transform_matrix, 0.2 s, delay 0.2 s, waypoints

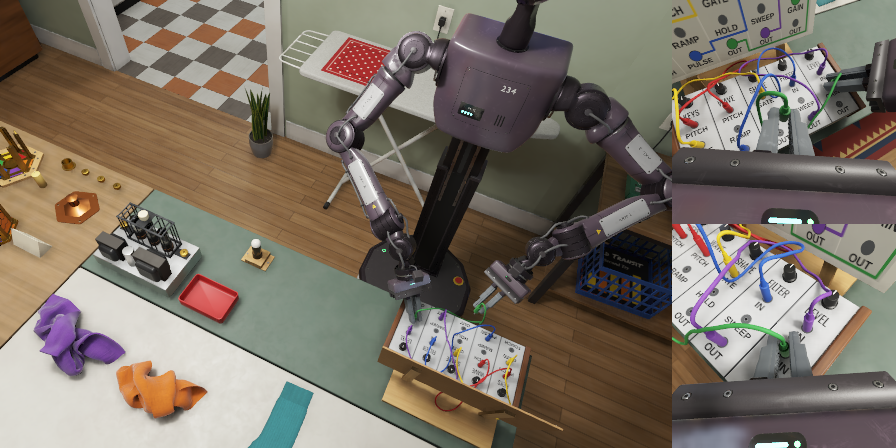R 532 38 90, 53 51 -68, 69 -72 0, 11. L 481 182 197, 61 -36 -71, -51 -86 0, 10. Base. Camera 1167 -9 1277, -56 -20 -80, -41 91 7
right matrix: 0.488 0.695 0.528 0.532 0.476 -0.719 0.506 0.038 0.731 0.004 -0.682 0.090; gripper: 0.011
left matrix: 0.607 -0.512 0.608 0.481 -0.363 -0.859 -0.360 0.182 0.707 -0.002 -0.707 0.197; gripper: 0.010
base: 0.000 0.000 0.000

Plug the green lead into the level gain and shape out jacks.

right matrix: 0.500 0.696 0.516 0.531 0.484 -0.718 0.501 0.037 0.719 -0.001 -0.695 0.074; gripper: 0.000
left matrix: 0.608 -0.511 0.608 0.482 -0.362 -0.860 -0.361 0.182 0.707 -0.001 -0.707 0.197; gripper: 0.000
